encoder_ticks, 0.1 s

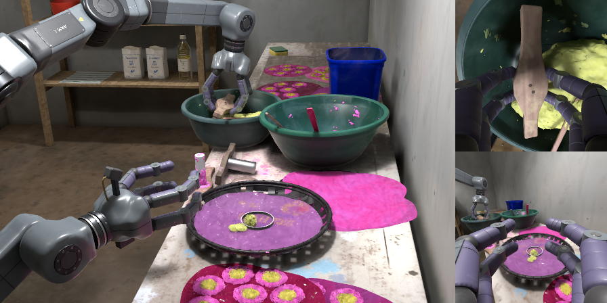R joints -5 24 -49 138 14 -22 90, 480 163 927, 53 85 6, 85 -53 0, 48, tips 22 -34 176, 22 34 175, -22 34 176, -22 -33 176. L joints -46 112 1 33 -50 86 -54, 428 869 838, -19 1 -98, 98 -4 -19, 43, tips 23 29 175, 22 -32 175, -22 -33 175, -22 29 175. Torso joints 482. Camera 749 -736 1380, -18 90 -39, 98 18 -4
1995,2323,1495,3614,2206,1796,3070,48,22,-34,176,22,34,175,-22,34,176,-22,-33,176,1521,3317,2056,2419,1474,3027,1438,43,23,29,175,22,-32,175,-22,-33,175,-22,29,175,482

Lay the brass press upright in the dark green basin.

1994,2324,1495,3615,2206,1797,3069,48,22,-34,176,22,33,175,-22,34,176,-22,-33,175,1602,3297,2028,2458,1432,3016,1453,28,22,2,165,22,9,158,-22,8,159,-22,-10,158,482
